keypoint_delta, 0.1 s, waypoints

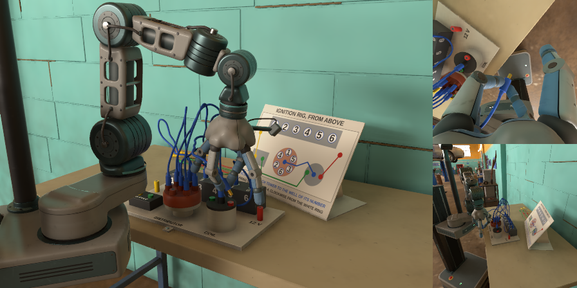R 13 341 897, -11 99 9, -68 -1 -73, 9, tips 0 -14 155, 98 0 155, 0 14 157, -98 0 156. Base. Camera 529, -1 27 96, 100 2 0

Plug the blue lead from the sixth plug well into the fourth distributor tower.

R517500524495500494507501507t500517490i501500500m500473482r500500500 B480500473
